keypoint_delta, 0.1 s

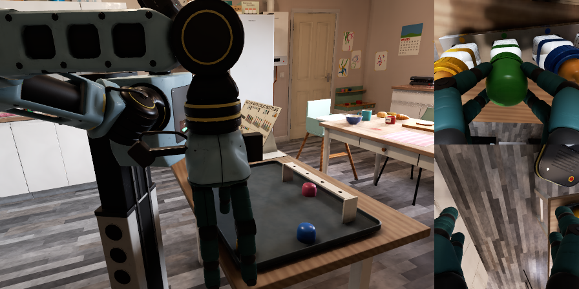R -7 199 275, 0 100 -1, -16 1 99, 112, tips 19 -66 131, 19 66 131, -19 66 131, -19 -66 131. L -21 347 1526, -4 100 -4, 40 -2 -92, 31, tips 19 23 130, 19 -24 130, -19 -24 130, -19 24 131. Base. Camera 492, -1 29 96, 100 5 0

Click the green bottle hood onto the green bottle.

R500500500500500500500500500t500500500i500500500m500500500r500500500 L500501500494500512506499485t499483494i504529487m504529488r504470487 B500500500
